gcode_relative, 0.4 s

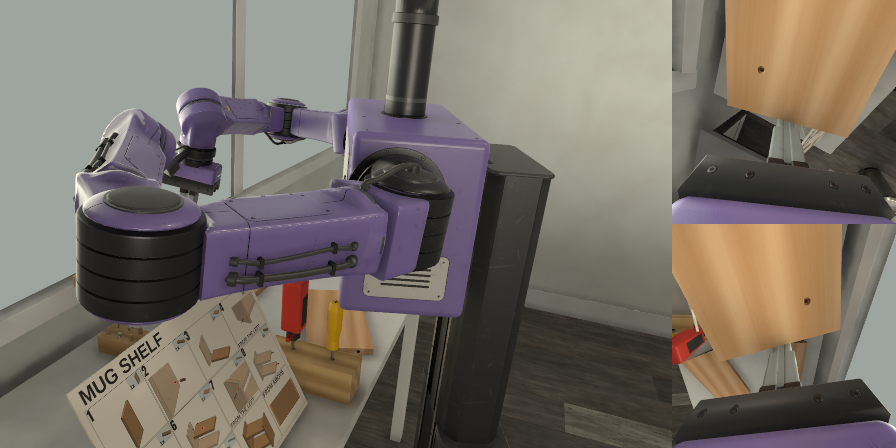R 420 -162 1084, 17 -3 -99, 98 -8 17, 0. L 441 115 1085, 17 2 -99, -98 7 -17, 0. Base. Camera 156 825 1458, -2 -94 -34, -100 0 7

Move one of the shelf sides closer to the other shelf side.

M100 (base) -6.1 -0.1 1.6
